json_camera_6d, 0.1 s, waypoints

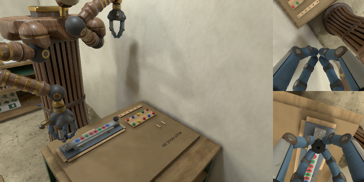R -409 259 998, -4 89 46, -24 -46 86, 32, tips 0 -26 179, 26 0 179, 0 25 179, -26 0 179. L -147 -414 1308, -5 88 47, -57 36 -74, 10, tips 0 14 179, 14 0 178, 0 -15 179, -14 0 178. Base. Camera 867, 4 -89 -46
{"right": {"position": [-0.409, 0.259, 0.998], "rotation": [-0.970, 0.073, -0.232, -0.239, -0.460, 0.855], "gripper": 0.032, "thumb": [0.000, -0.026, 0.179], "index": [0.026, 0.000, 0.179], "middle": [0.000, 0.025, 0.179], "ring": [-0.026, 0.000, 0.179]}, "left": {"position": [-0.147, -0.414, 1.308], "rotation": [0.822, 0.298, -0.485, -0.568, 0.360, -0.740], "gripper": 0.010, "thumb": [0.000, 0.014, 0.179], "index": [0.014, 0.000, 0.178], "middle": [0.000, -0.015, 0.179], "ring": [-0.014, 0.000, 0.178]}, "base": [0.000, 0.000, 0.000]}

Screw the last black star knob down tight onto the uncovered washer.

{"right": {"position": [-0.410, 0.261, 1.001], "rotation": [-0.968, 0.076, -0.239, -0.247, -0.459, 0.854], "gripper": 0.016, "thumb": [0.000, -0.017, 0.175], "index": [0.013, -0.001, 0.173], "middle": [0.000, 0.010, 0.172], "ring": [-0.014, 0.002, 0.173]}, "left": {"position": [-0.147, -0.414, 1.308], "rotation": [0.822, 0.297, -0.486, -0.568, 0.359, -0.741], "gripper": 0.010, "thumb": [0.000, 0.014, 0.179], "index": [0.015, 0.000, 0.179], "middle": [0.000, -0.015, 0.179], "ring": [-0.015, 0.000, 0.179]}, "base": [0.000, 0.000, 0.000]}
